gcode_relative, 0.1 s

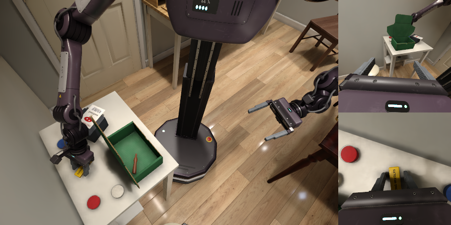R 469 -426 17, 38 -10 -92, -26 -96 -1, 49. L 224 241 219, 43 -84 -33, -89 -46 4, 110. Base. Camera 636 -36 801, -56 -9 -83, -19 98 3

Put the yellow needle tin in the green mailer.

T1 G91 G1 X0.0 Y0.0 Z0.0 A0.0 B0.0 C0.0 S24.7
